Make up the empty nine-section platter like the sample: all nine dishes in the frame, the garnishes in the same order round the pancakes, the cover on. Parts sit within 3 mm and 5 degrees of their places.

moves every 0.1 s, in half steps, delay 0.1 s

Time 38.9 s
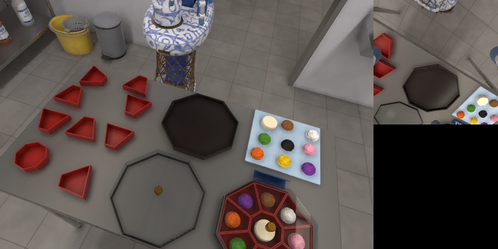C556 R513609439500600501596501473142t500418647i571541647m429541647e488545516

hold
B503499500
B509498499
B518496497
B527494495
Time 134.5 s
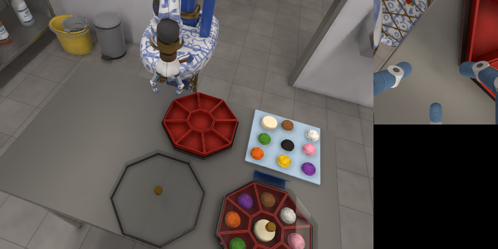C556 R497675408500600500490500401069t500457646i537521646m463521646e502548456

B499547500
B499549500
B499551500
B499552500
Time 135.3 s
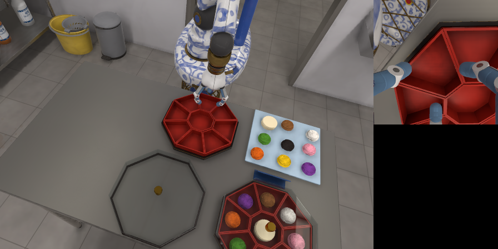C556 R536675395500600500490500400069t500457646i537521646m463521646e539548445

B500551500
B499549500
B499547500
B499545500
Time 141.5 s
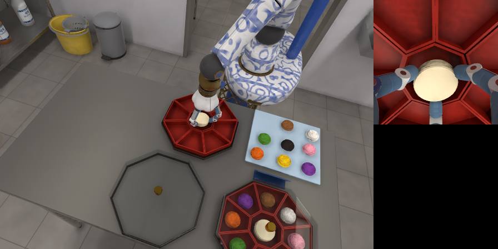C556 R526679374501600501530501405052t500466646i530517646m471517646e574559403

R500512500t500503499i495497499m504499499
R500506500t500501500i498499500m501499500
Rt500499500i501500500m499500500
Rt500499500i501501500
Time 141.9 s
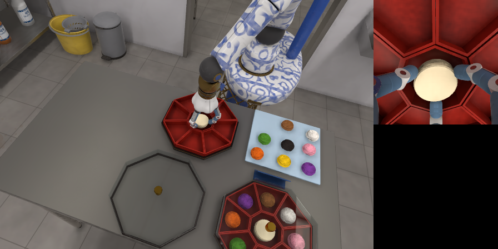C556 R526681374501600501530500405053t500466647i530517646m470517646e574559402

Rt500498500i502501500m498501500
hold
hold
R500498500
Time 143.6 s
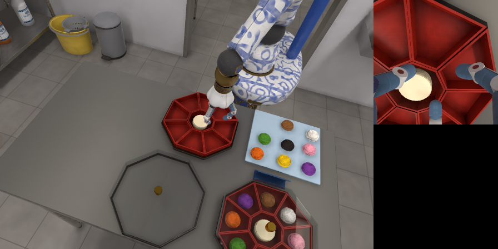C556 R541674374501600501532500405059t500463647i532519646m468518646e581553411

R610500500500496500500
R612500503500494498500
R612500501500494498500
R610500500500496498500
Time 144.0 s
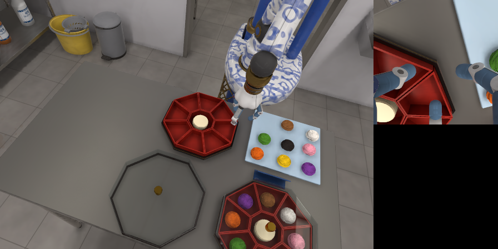C556 R565674375500600501535500406059t500463647i532519646m468518646e590549420

R612500501500496498500
R612498501500494498500
R612500501498494498500
R610500502498496498500
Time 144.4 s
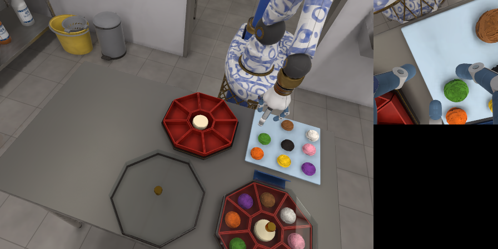C556 R589674375500600500539500408059t500463647i532519646m468518646e594548426

R604502502500496498500
R592506501
R568512499500498498500
R542514499500498498500
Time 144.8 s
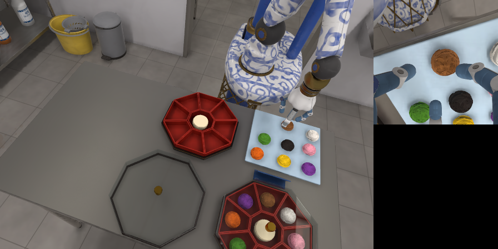C556 R612675375499600500541500409059t500463647i532519646m468518646e602549425

R520510500
hold
hold
hold
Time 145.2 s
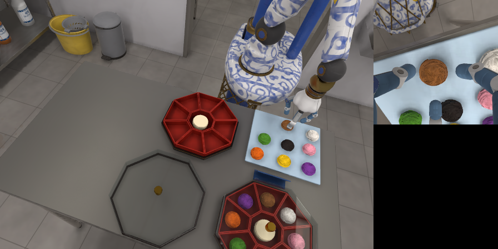C556 R614677375500600500541500409059t500463647i532519646m468518646e603550424

hold
R496510500e513504493
R492522499
R494526498
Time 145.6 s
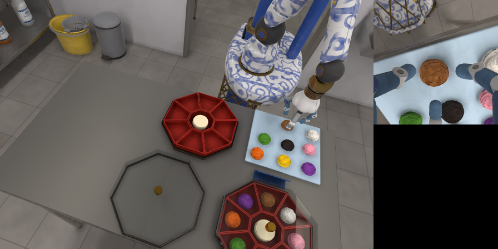C556 R613679375500600500541500409059t500463647i532519646m468518646e605550422

R496526498t500503500i498499500m502499500
R498524500t500503499i497498499m503498499
R498520500t500506498i493496498m507496498
Rt500501500i499500500m501500500
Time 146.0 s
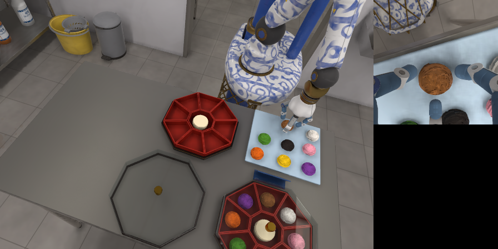C556 R613684375500600500541500409054t500465646i530517646m470517646e607552419

R500502500t500503500i496498500m504498500
Rt500498501i502501501m498501501
Rt500503501i497498501m503498501
Rt500503501i497498501m503498501
Rt500504500
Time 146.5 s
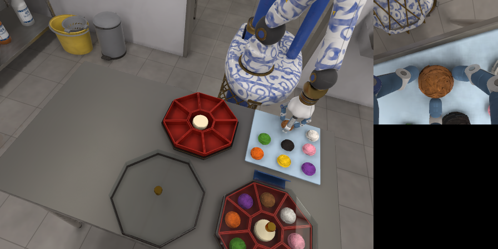C556 R613685375500600500541500409048t500468647i527516646m473516646e608553417

Rt500505500i496497500m505498500
Rt500503499i497498499m503498499
Rt500506498i492496497m507496497
R500490500m507496497
R500472500
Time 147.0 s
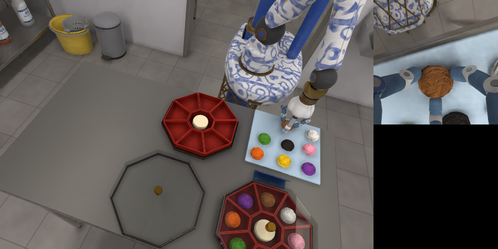C556 R613684375500600500541500409042t500471647i525515647m475514647e607552418

R496458502
R488452505500498500500
R465456507500496502500
R439466511498494502500
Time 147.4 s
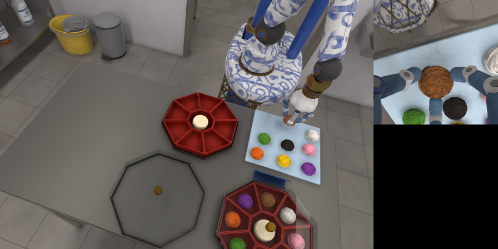C556 R611675376500600500542500409042t500471647i525515647m475514647e603549424

R425480512498494502500
R421492512500494502500
R417498512500492502500
R405500511498490504500
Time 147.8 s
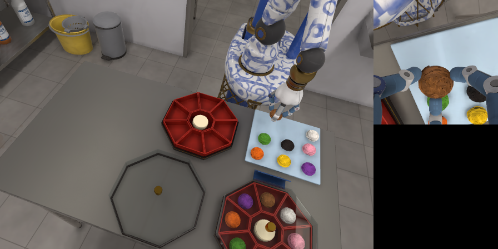C556 R592672378500600498548498412042t500471647i525515647m475514647e593546432

R397500514498490504500
R394500518498490504500
R394500522498490504500
R396502526500490504500
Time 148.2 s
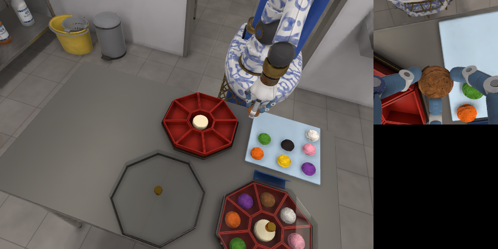C556 R570671382499600496555497416042t500471647i525515647m475514647e587546434

R399502530500490504500
R405502535498490504500
R419502534498492504500i494495497
R435502531500494504500
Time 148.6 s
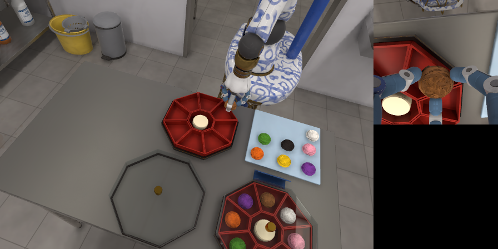C556 R550672389499600494560496420042t500471647i525515646m475514647e584546433

R442504530500494504500
R439506531500494502500
R442510528500496502500e489508465
R456516519500496502500
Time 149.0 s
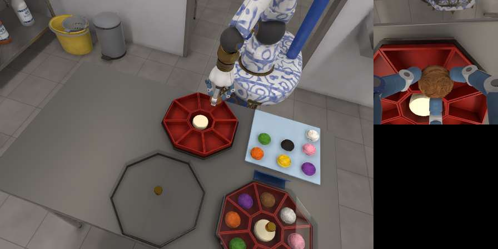C556 R538673396499600493564496423042t500471647i525514646m475514646e582547428

R475512508
R490506503
hold
hold
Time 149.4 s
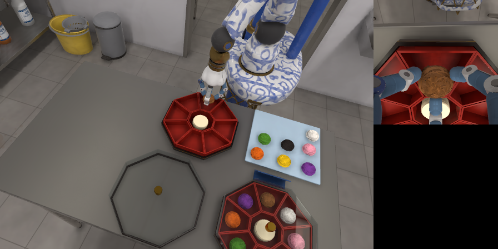C556 R534675397498600493565496424042t500471647i525514646m475514646e580548425

hold
R502516502500500502500
R504530502500500504500
R502532500500500504500
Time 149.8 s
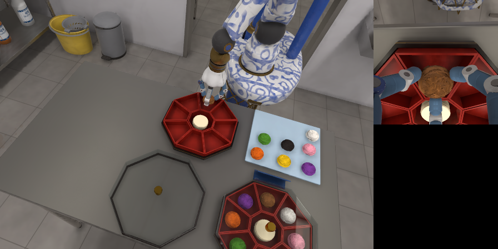C556 R535677397497600493565497424042t500471647i525514646m475514646e580549424

R502526500i494497498
R502520502
R500514500t500504499i495498499m505497498
Rt500501500i498499500m502499500
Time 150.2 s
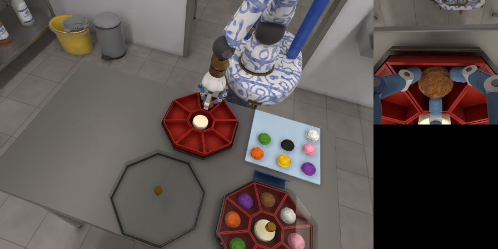C556 R535683397496600493565497424042t500471647i525514646m475514646e577551418

Rt500499500i501500500m499500500
Rt500499500m499501500
Rt500498500i502501500m498501500
hold
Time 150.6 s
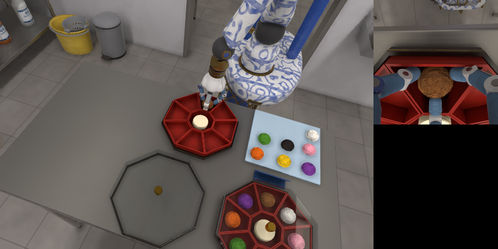C556 R535683397496600493565497424045t500469647i526514646m473515647e577551418

hold
R500498500i502502500
R500494500i503502500
hold
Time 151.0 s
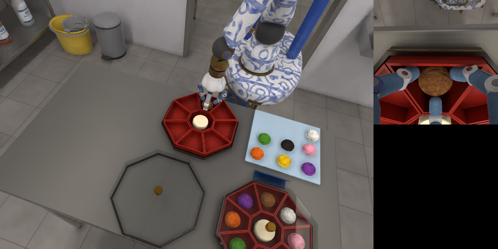C556 R535683397496600493565497424047t500468647i527515646m473515647e577551418

Ri501501500
hold
hold
R500484500
R502468500t500498500i501501501m498502500
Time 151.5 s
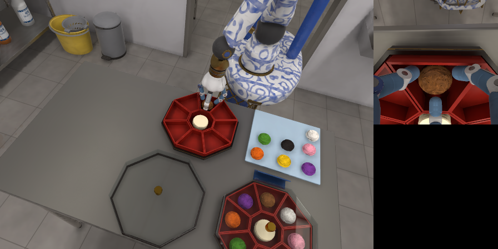C556 R535682397496600493565497424048t500468647i528516646m473515647e577551418

R512464497500502500500t500495500i504503501m495503500
R523470488500506500500
R542478473500510500500i503502500
R557486464500512498500
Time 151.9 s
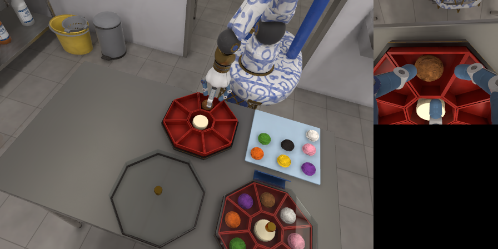C556 R540674394495600493561497421058t500463647i532518647m468518647e583547428

R559494462500512498500
R555498466502514498500
R565498465502516498500
R579500464500518498500
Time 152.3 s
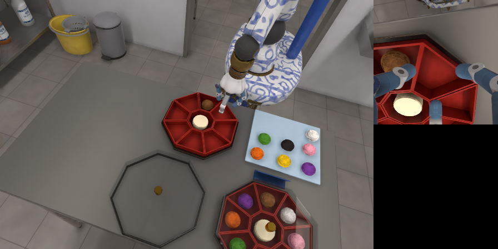C556 R553674386495600495553499415059t500463647i532519647m468518647e587547429

R591500465500518496500
R597500469500520496500
R600498476500522496500e528500502
R602498480500524496500e530502502
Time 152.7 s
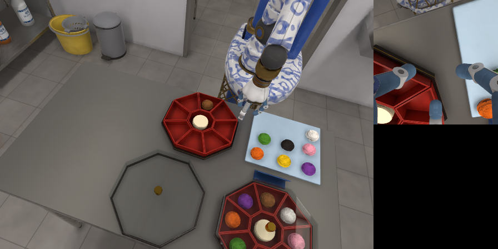C556 R571674380495600496541499409059t500463647i532519647m468518647e591547429

R604500482500526496500e530504498
R604500482500526494500e533504494
R602498480500524494500
R600500476500524494500
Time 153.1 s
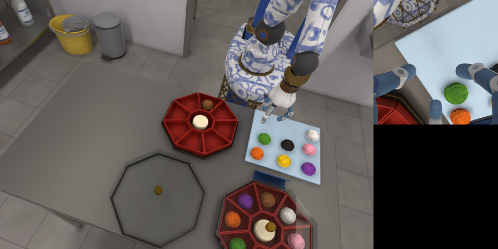C556 R596674376496600498521499402059t500463647i532519647m468518647e600548428

R600500474500524494500
R600500472500524494500
R600500472500524494500
R599502469500522496500
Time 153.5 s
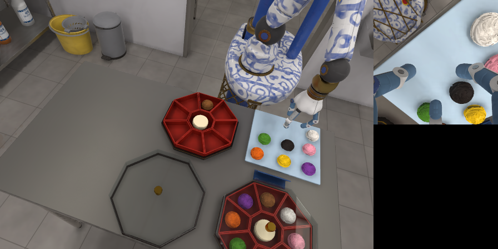C556 R617674370498600499503499400059t500463647i532519647m468518647e611551424

R590504473500518496500
R578508476500514496500e549524486
R556512482500512496500e541520487
R535514489e525514490
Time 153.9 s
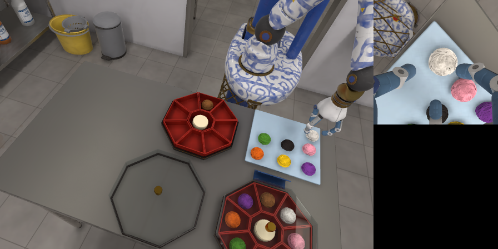C556 R634676365499600500492500400059t500463647i532519647m468518647e622556421

R515508493
R502502496498502498500
hold
hold
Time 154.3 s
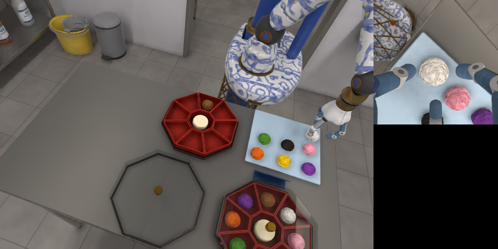C556 R636677364500600500490500400059t500463647i532519647m468518647e623557421

R498510502
R494522502
R494526500
R496526500t500503500i498498500m502499500
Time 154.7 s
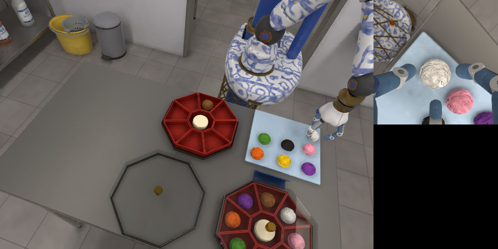C556 R635680364500600500490500400059t500463647i532519647m468518647e624558419

R498524500t500505499i495497499m505497499
R500520500t500502500i498499500m502499500
R500510500
Rt500499500
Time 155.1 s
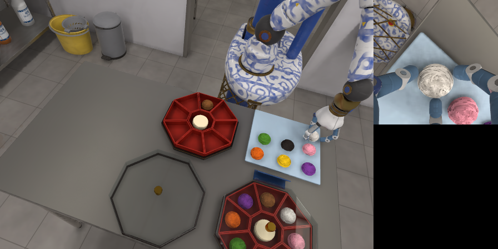C556 R635685364500600500490500400052t500466647i529517647m471517647e626560416

hold
Rt500506500i495497500m505497500
Rt500505500
Rt500505500i495497500
Rt500506500i495497500m505497500
